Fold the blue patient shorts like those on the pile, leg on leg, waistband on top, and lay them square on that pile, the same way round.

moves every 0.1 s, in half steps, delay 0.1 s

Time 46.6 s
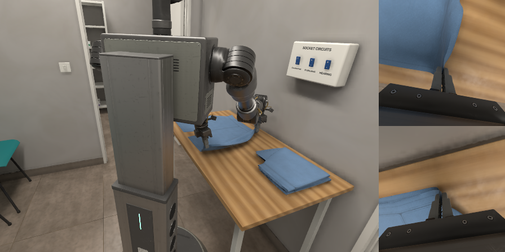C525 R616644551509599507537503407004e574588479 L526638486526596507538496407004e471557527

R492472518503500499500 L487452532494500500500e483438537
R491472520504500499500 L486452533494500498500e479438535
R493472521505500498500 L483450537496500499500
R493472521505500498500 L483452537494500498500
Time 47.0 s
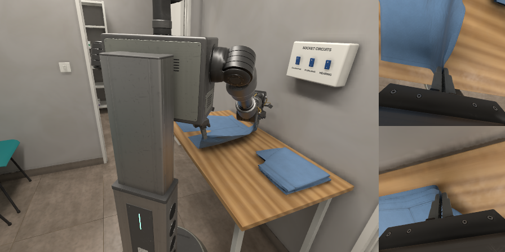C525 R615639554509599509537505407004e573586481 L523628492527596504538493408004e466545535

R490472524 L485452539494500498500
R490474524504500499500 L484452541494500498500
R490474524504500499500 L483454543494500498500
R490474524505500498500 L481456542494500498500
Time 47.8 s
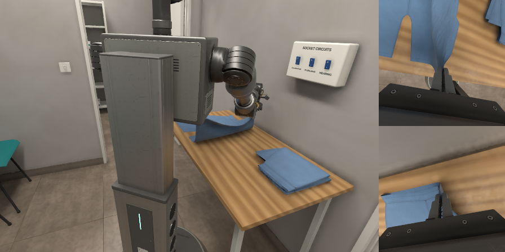C525 R610628565512598516538510408004e572581486 L516608510530595496538485409004e445532547

R488476528504500499500 L481460549494500498500e450466517
R488478528505500498500 L479460548494500498500
R488478528505502498500 L479462548494500498500
R488480528506502500500 L479466548496500499500
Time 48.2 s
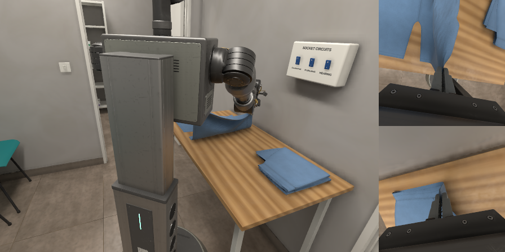C525 R608622572513597519537513408004e570577490 L511599522531595492537480409004e434526550

R488482528504500499500 L479468548496500499500
R489482526504500499500 L482470547496500499500
R489482526504500499500 L483472545496500499500
R489486526504500499500 L483476545496500499500
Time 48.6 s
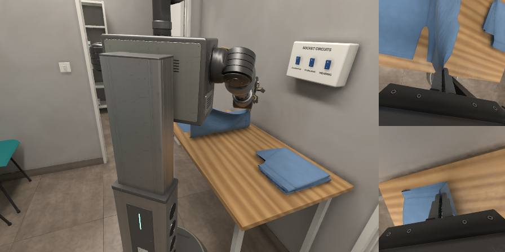C525 R605619577513597521537515408004e569573494 L508593531532594490537478410004e426522551

R492488525 L481478542496500499500
R491490520503500499500 L483482538496500499500
R494492519 L486488533
R494496517503500499500 L488492528498500499500
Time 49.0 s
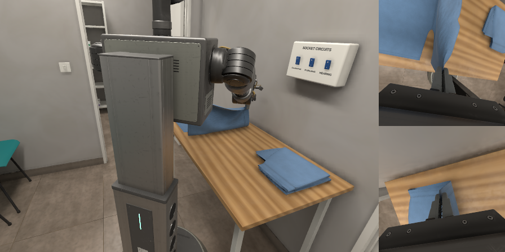C525 R603616582514596523537517409004e568568497 L504588541533593487537475411004e420520552

R497496509 L493494514
L499498504
L500500500
R500500500
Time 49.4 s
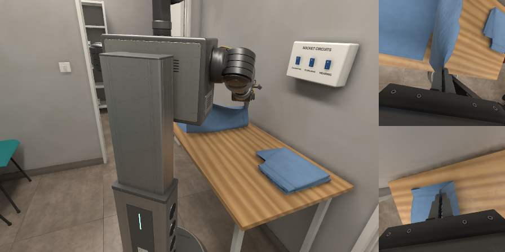C525 R603616583514596524537517409004e568566497 L503588543533593487537474411004e419520552

hold
hold
hold
hold
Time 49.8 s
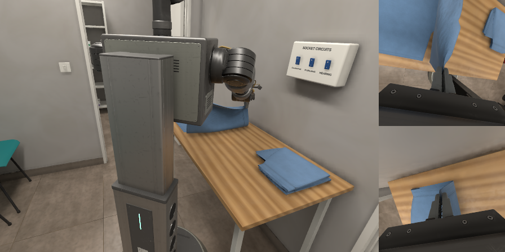C525 R603616584514596524537517409004e568566498 L503588543533593487537474411004e419520552

hold
hold
hold
hold
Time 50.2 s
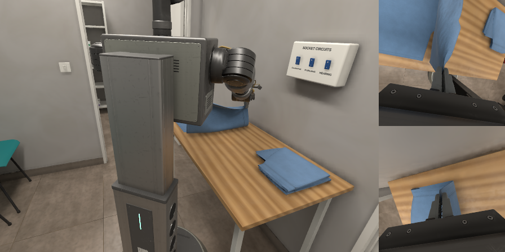C525 R603616584514596524537517409004e568566498 L503588543533593487537474411004e419520552

hold
hold
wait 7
R501498496 L501498496
R503498492 L502498494 B502500502
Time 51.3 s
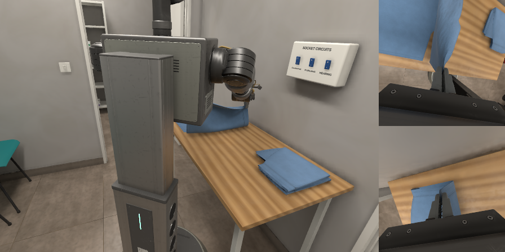C525 R603616583514596524537517409004e568567497 L503588543533593487537474411004e419520552

R504500489500502500500 L501500492 B504500504
R503502486 L499500489 B505500506
R504502482500502500500 L501500485498502499500 B507500508
R507500475 L503498480 B509500510
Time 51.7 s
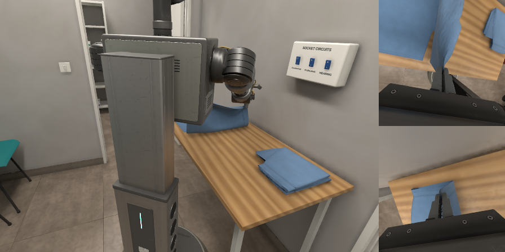C525 R602616584514596524537517409004e568571498 L502588543533593487538474411004e418520553

R509498467500502500500 L506500477500504500500 B510500512
R513500462500504500500 L508500475500504500500 B511500513
R517500455500506500500 L512498470500506500500 B512500514
R521500450500506500500 L513498468500506500500 B513500515
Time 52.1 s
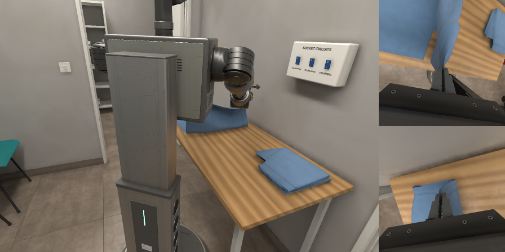C525 R600616586514596524539517409004e568579501 L501588543534593487538474411004e417520555

R524502449500506500500 L514500467500504500500 B514500516
R525500445500506500500 L515500463500506500500e519494500 B515500517
R526500441500506500500 L517500462498506499500 B516500518
R529500440500506500500 L517498462498506499500 B517500518
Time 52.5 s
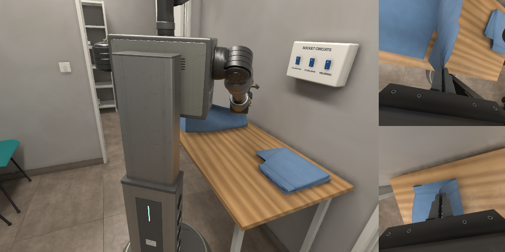C525 R599616586514596525539517410004e569588503 L500588543534593488539474412004e416520559

R528500438500506500500 L519498462500506500500 B517500518
R530500438500506500500 L519498462500508500500 B516500519
R530500436500508500500 L520500460500508500500 B516500519
R530498436500508500500 L520500460500508500500 B516500518
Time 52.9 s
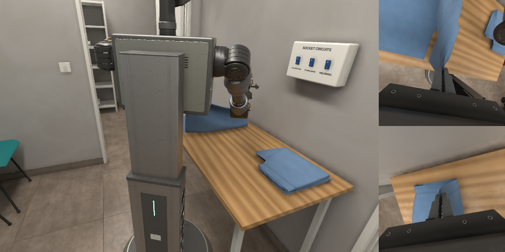C525 R599616587514596525540518410004e570595506 L500588543534593488539474412004e417520562

R532500437500508500500 L520500460500508500500 B516500518
R531500439500506500500 L521498463498506499500 B515500518
R530500445500506500500 L520498467498506499500 B514500516
R530500443500506500500 L518498466500508500500 B514500515
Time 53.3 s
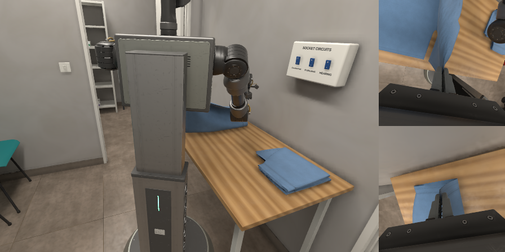C525 R599616587514596525540518410004e572600508 L500588544534593487539474412004e418520566

R529500446498506499500 L517500468500508500500 B513500514
R527500452498506499500 L517500474500506500500 B511500512
R525498458500506500500 L517498476500504500500 B509500511
R522498461500506500500 L514498477500504500500 B508500509
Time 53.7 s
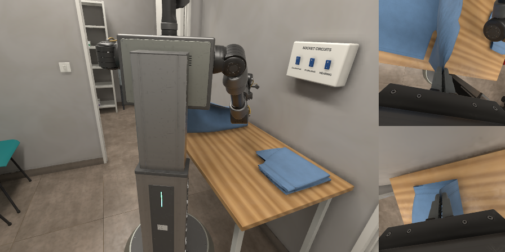C525 R600616586514596524539517410004e573604510 L501588544534593487539474411004e419520568

R518498466500506500500 L513498481500504500500 B507500507
R518500472 L511500487500504500500 B505500505
R515500482500502500500 L510500491498504499500 B503500504
R511500487500502500500 L507500492
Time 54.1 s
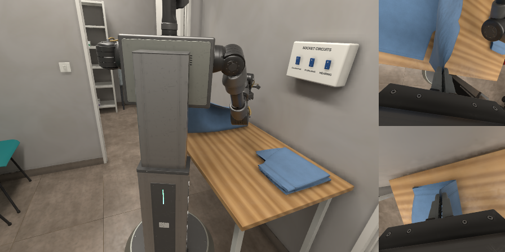C525 R602616585514596524538517409004e574605510 L502588543534593487537474411004e421520569

R508498490 L504498495500502500500
R507498492502502501500 L505498498
hold
hold
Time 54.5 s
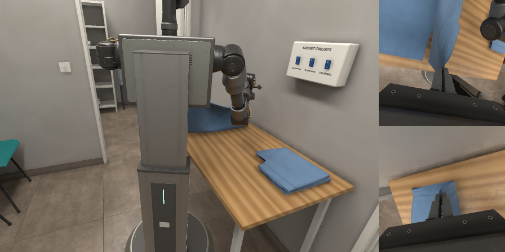C525 R603616583514596524537518409004e574606509 L503588543533593487537474411004e422520569

R500500500
hold
R498498499
hold
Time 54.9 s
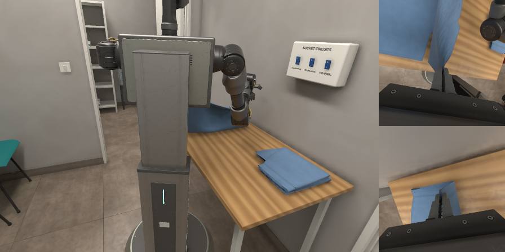C525 R603616583514596524537518409004e574606509 L503588543533593487537474411004e422520569

hold
hold
hold
hold
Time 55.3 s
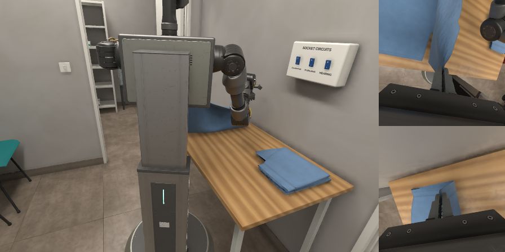C525 R603616583514596524537518409004e574606509 L503588543533593487537474411004e422520569

hold
hold
hold
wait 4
R497500508499500497500 L494502513
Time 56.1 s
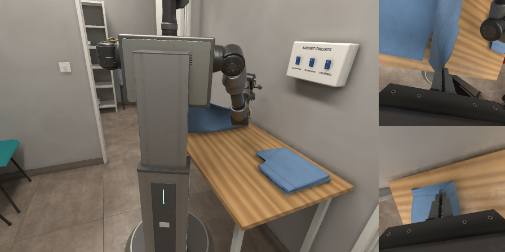C525 R603616583514596524537518409004e574606509 L503588543533593487537474411004e422520569

R495502515 L489504526
R493502521497500497500 L486506535498502499500
R490504522 L483508538
R490506524497500497500 L481514542498500499500
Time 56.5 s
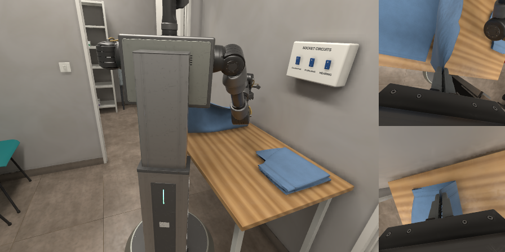C525 R601617588516596522537515408004e575604511 L500590551534593486536473411004e417521569

R490508524495500496500 L481518544
R489510526495500496500 L481520549498500499500
R488512528497500497500 L481522550
R488512530495500496500 L478526552498500499500
